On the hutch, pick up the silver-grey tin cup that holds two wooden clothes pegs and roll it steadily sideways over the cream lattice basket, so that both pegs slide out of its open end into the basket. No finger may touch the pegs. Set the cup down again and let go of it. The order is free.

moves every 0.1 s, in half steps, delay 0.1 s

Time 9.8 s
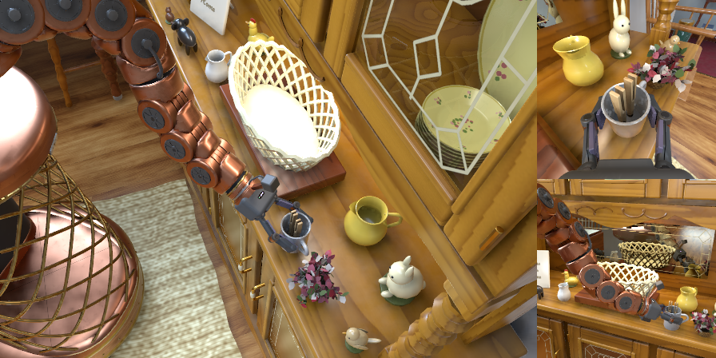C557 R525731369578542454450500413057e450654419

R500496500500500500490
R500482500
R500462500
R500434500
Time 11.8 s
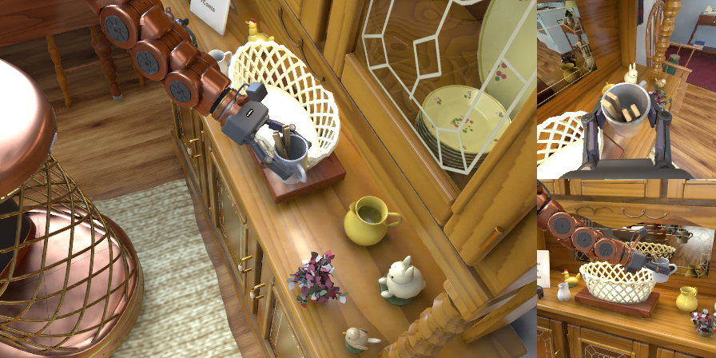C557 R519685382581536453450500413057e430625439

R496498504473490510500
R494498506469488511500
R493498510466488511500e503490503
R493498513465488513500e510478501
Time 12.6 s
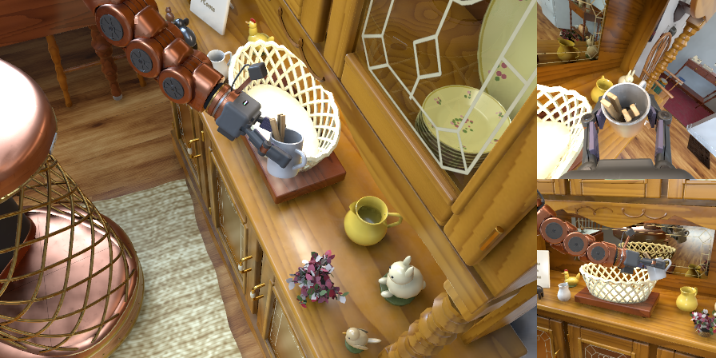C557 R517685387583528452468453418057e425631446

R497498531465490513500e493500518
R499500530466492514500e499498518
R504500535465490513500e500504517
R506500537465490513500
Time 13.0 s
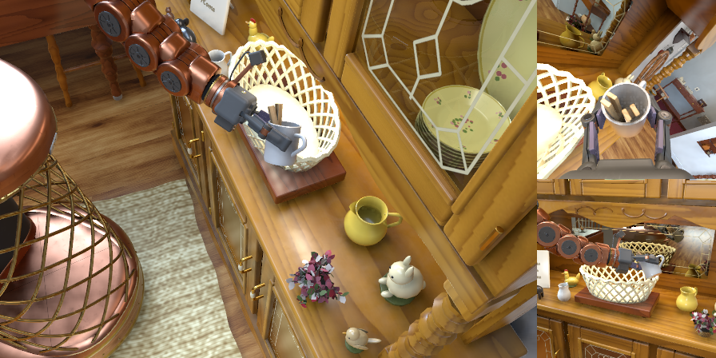C557 R516685394584524451479431431057e425630450

R510502538465492513500
R511504540465492513500
R513502538463492514500
R513504535463492514500
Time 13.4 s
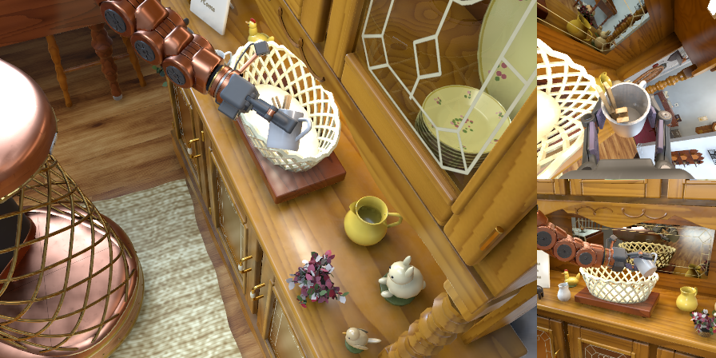C557 R518685402585519450490414451057e426632454

R514510534465492516500
R514508531465492516500
R513508530466492517500
R511508528468492519500
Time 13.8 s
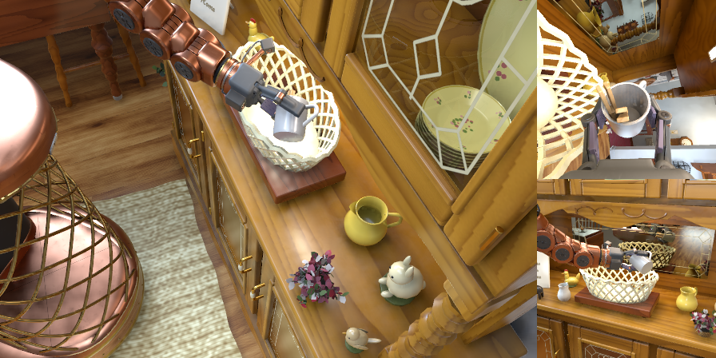C557 R521687409585516450503403475057e430633456

R510506521468492519500
R509506514468494519500
R504506507468494519500
R500506503466494520500
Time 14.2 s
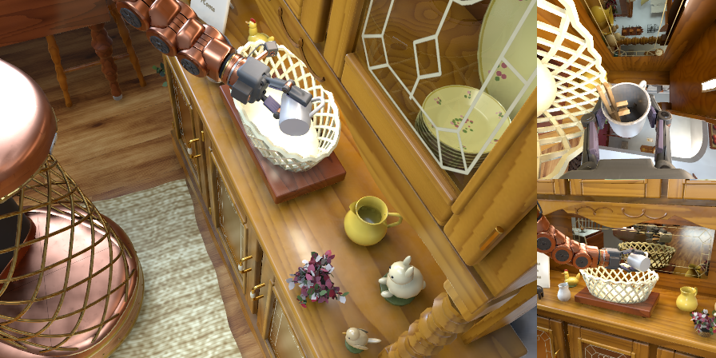C557 R523688413585516450517402498057e432634456

R499504499466494520500
R500502500466494520500
R500502500468494519500
R500500500469494520500
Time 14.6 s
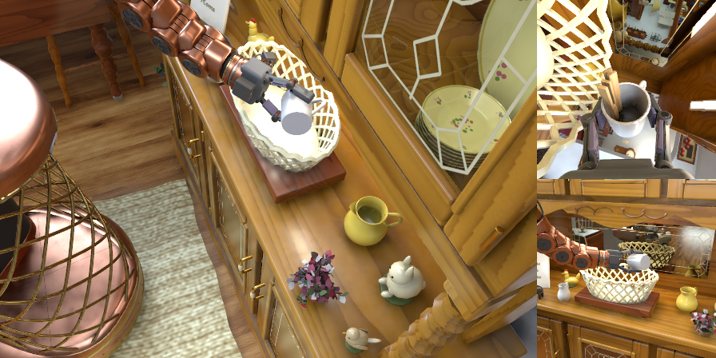C557 R523689413585516450531408524057e432634456

R500500500468494521500
R500498500466494520500
R500500500468494519500
R499500499468494519500
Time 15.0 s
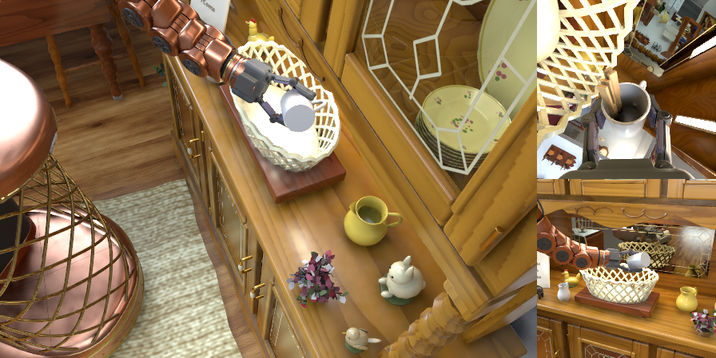C557 R523689413585516450541419543057e432633456

R499500499466494520500
R500500500468494519500
R500500500473494516500
R499500499479496513500
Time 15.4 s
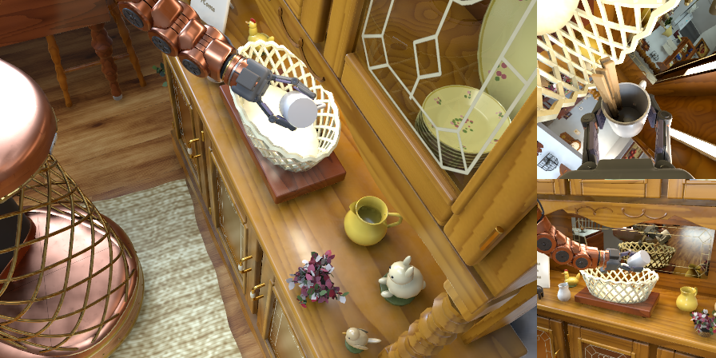C557 R523689414585516450549441564057e432633456

R499498499487498507500
hold
hold
hold
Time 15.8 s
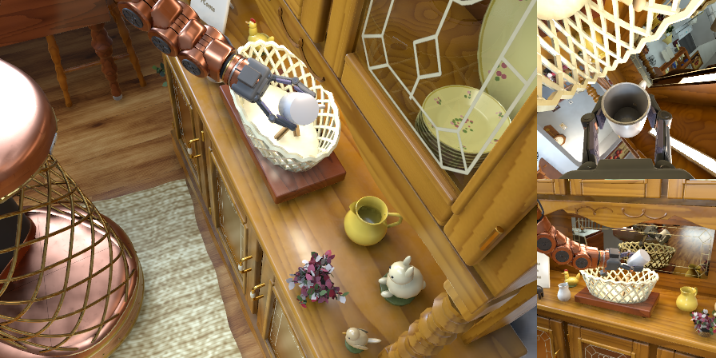C557 R523689414585516450550448569057e432633456

hold
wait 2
R500500497
Re506494494
hold
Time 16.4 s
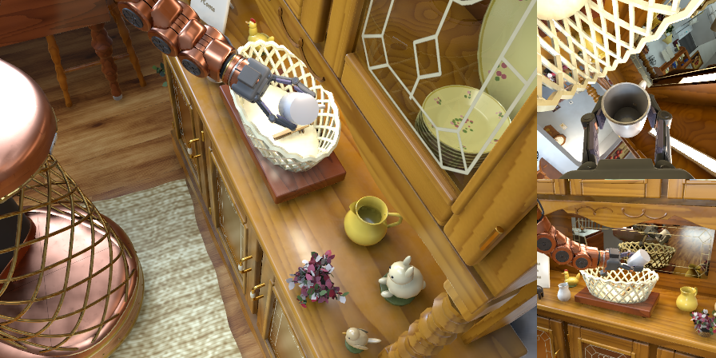C557 R523689413585516450550448569057e433633455

hold
hold
R500498500527506484500
R500498500556512466500
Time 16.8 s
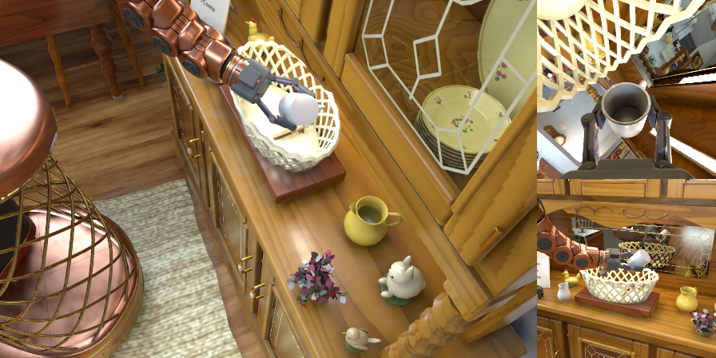C557 R523689413585516450550446568057e433633455

R500498500578514453500
R499500499589516447500
R499500499595518444500
R500500500595518444500
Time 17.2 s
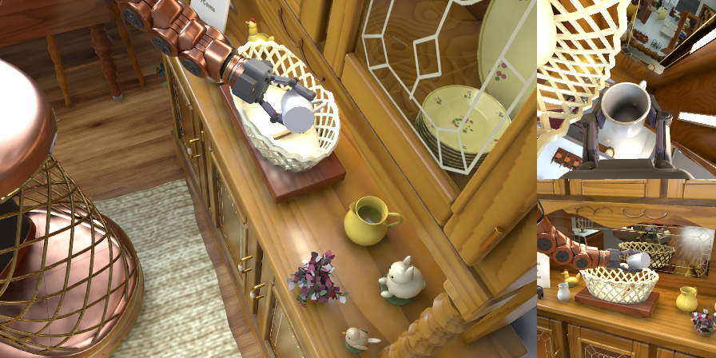C557 R523689413585516450528406518057e432634456

R499500501589516447500
R496496496580514453500
R479482473561512467500
R463472446541512481500
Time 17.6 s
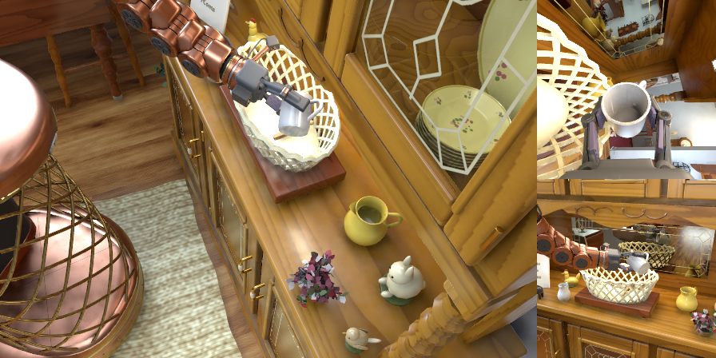C557 R523689413585516450493410458057e428635457

R460474427534512489500
R471484421535512490500
R483496415535514490500
R493506417534514489500
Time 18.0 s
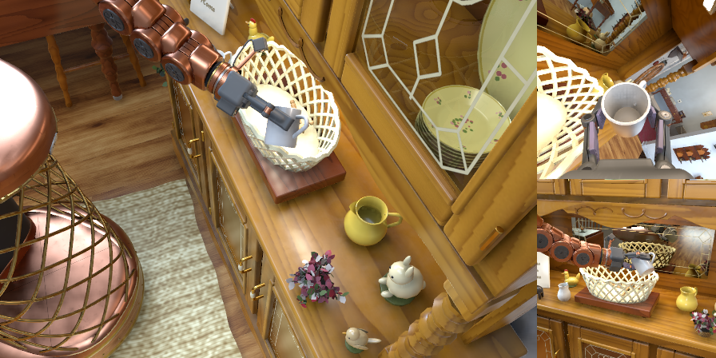C557 R516684397583522449481425437057e421636453

R504518425534512489500
R511522432535510490500
R515526439537510489500
R518530448537510489500
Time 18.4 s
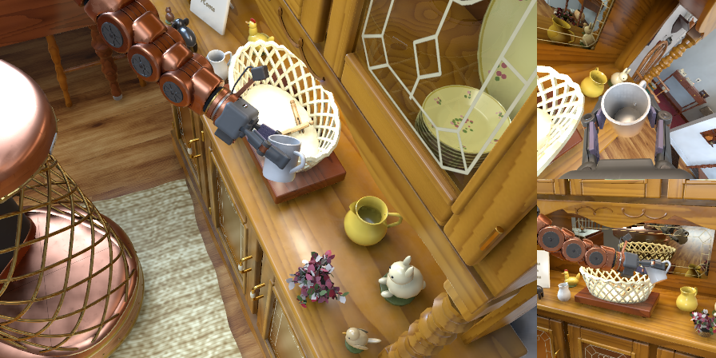C557 R517689382581529448469445422057e427637444

R521534456535510490500
R521540462535510490500
R521546470535510487500
R518550479535510487500
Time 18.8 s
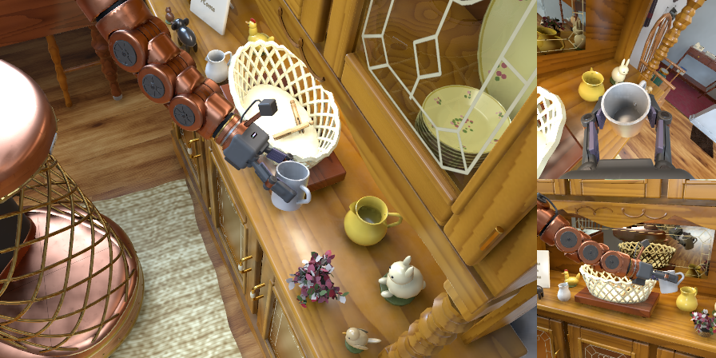C557 R521697373579536450459470414057e437636432

R515556484537510489500
R513566490535510490500
R511582494524506493500
R508590497513502496500
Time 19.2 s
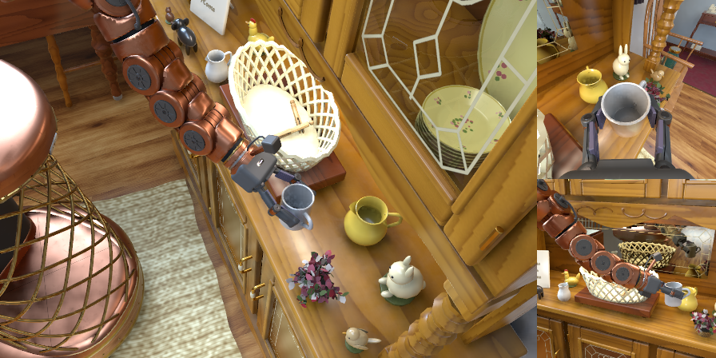C557 R524710369578541453450495413057e446640423

R504590499506500497500
R500580500
R499558501
R499536501
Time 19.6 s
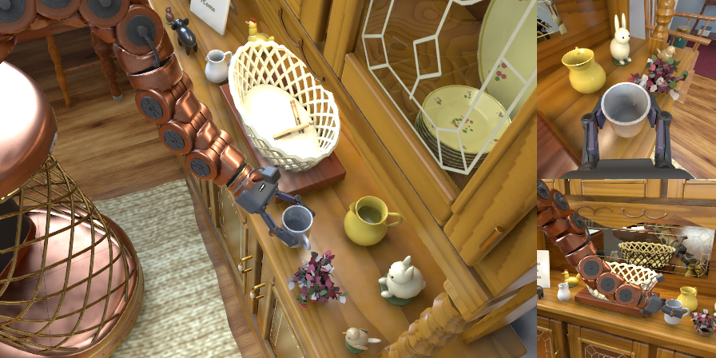C557 R525728369578542454450500414057e451652419

R499518501
Re537472455
hold
hold
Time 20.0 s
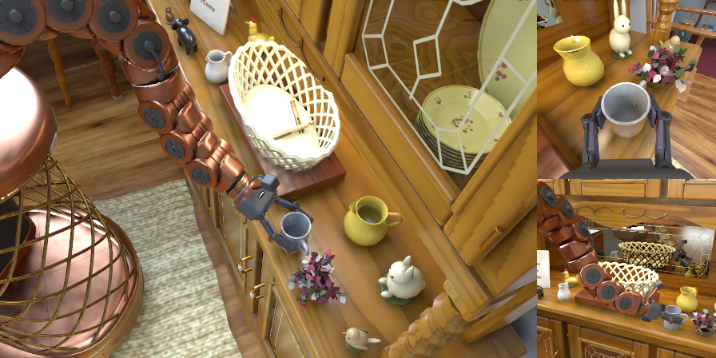C557 R526730369579542455450500413057e455651415

R494506503
hold
hold
R501502501501500501539
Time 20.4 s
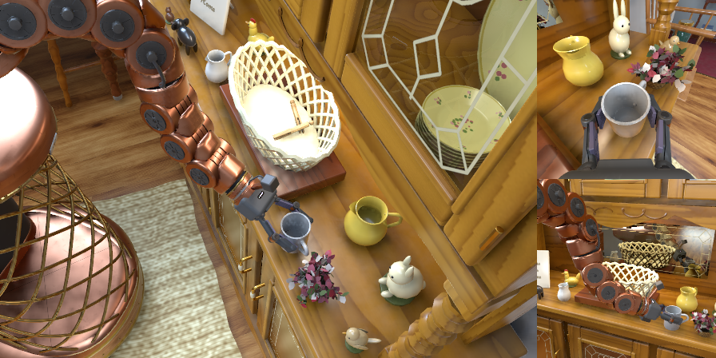C557 R525731369579542454450500413057e457650413

hold
hold
hold
R500498500
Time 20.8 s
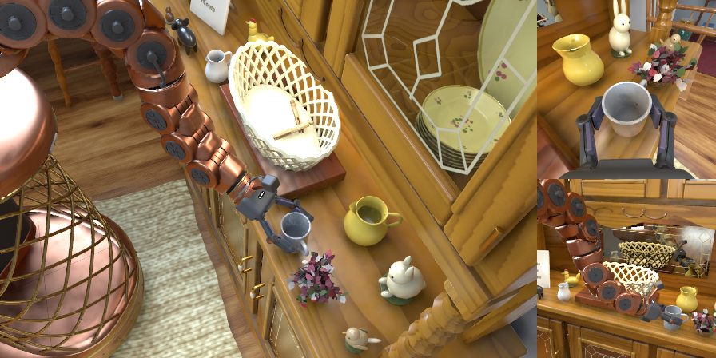C557 R525731369578543455450500413074e457649413

hold
hold
hold
R492494506
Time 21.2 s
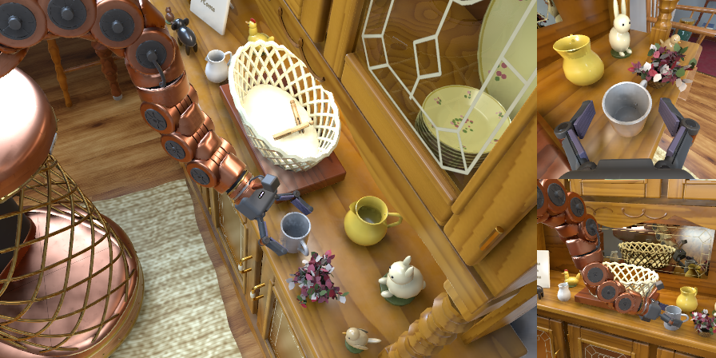C557 R525731369578543455450500413096e457649413

R476484513
R459470521
R448462527
R441458529
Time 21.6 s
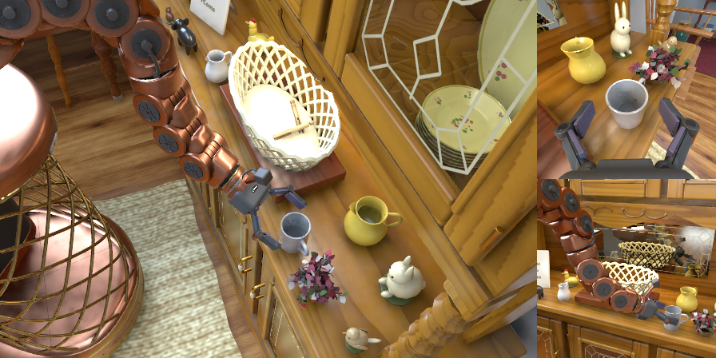C557 R519726372579543455450500413096e451644420

R439454527
R442458521
R453460516
R466474509
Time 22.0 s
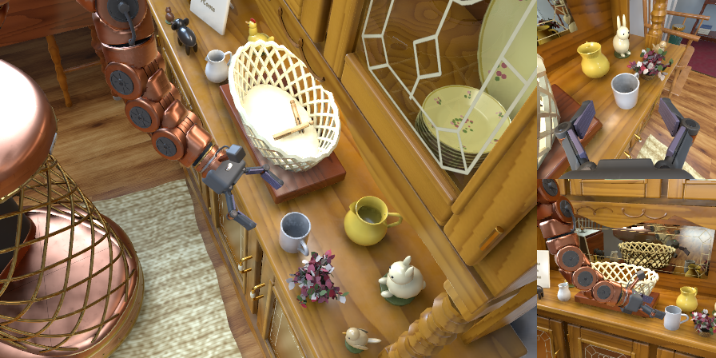C557 R507717378579543456451500413096e442635427

hold
hold
hold
hold
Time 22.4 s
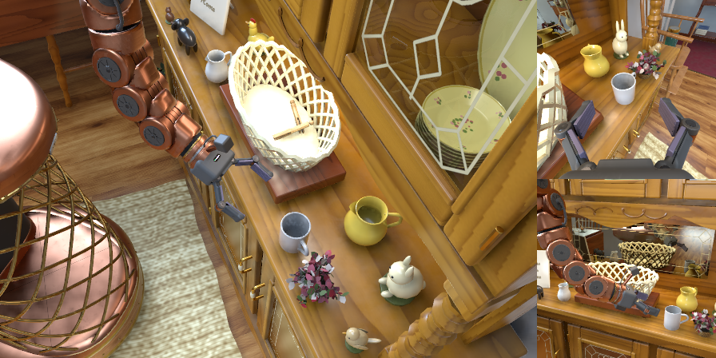C557 R504715379578543455450500413096e440634429

hold
hold
hold
hold
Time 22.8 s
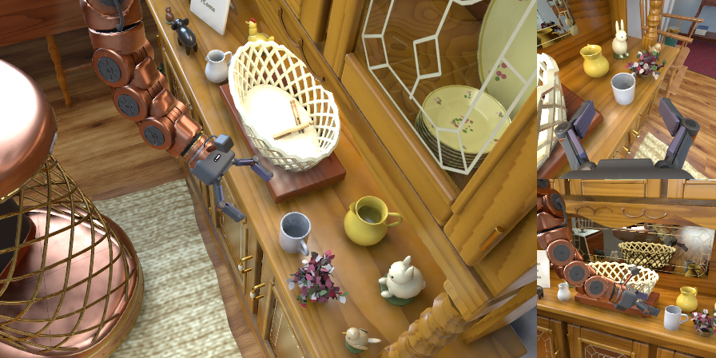C557 R504715379578543455450500413096e440634429

hold
hold
hold
hold
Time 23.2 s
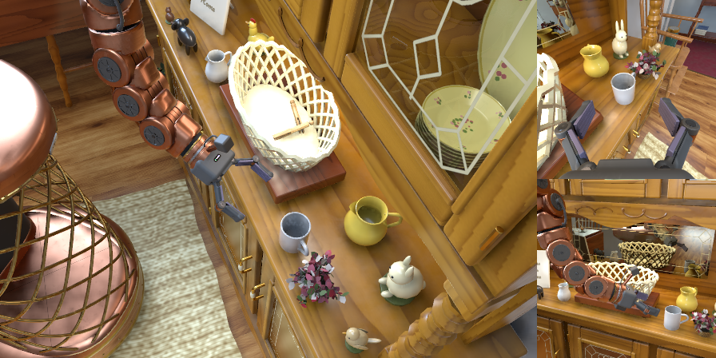C557 R504715379578543455450500413096e440634429

done
